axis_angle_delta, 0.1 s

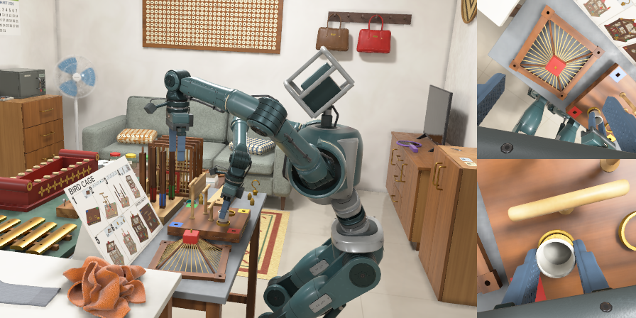R 365 51 82, 24 0 -97, -1 -100 0, 37. L 460 330 362, 0 0 -100, 48 -88 0, 110. Base. Camera 55 1657 689, 16 -96 -24, -98 -17 5

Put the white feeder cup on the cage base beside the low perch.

right position: 0.0 0.1 -0.5; rotation: 0.94 0.33 0.11 0.3; gripper: 2.8
left position: 0.0 0.0 0.0
base: 0.0 0.0 0.0
